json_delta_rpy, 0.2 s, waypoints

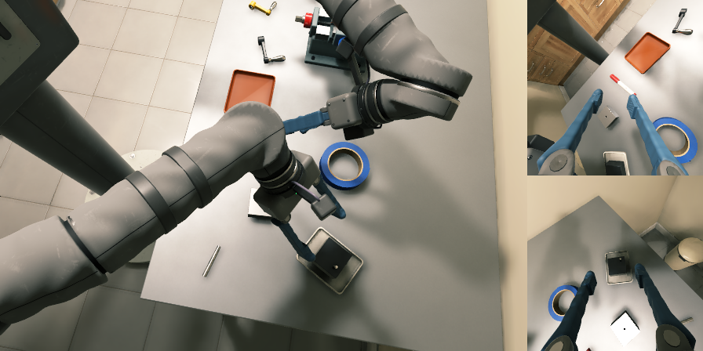R 684 73 156, 61 -6 -79, -13 -99 -2, 78. L 548 216 178, -61 -17 -77, 42 75 -51, 50. Camera 629 -73 748, -13 29 -95, 86 51 4

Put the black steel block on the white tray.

{"right": {"position": {"x": -0.9, "y": -0.8, "z": 4.0}, "rotation": {"roll": -0.2, "pitch": -0.3, "yaw": -0.5}}, "left": {"position": {"x": -0.7, "y": 0.4, "z": 0.6}, "rotation": {"roll": -0.7, "pitch": 0.1, "yaw": 0.0}}}
